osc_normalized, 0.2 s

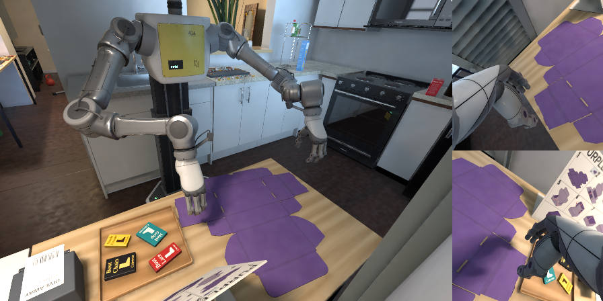R 656 -215 910, -25 5 -97, 95 -19 -26, 65, tips 12 11 134, 25 92 135, 7 92 135, -11 92 131. L 706 235 972, -23 4 -97, -96 16 24, 65, tips 12 -10 134, 25 -92 135, 6 -92 135, -11 -92 131. Base. Camera 1098 -416 1397, -69 49 -53, 55 83 5

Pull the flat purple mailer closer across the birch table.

[0.000, -0.002, -0.001, 0.000, 0.000, 0.000, -0.26, 0.000, 0.000, 0.000, 0.000, 0.000, 0.000, 0.000, 0.000, 0.000, 0.000, 0.000, 0.000, 0.142, -0.108, -0.240, 0.000, 0.036, -0.037, -0.25, 0.000, 0.000, 0.000, 0.000, 0.000, 0.000, 0.000, 0.000, 0.000, 0.000, 0.000, 0.000, 0.000, 0.000, 0.000]
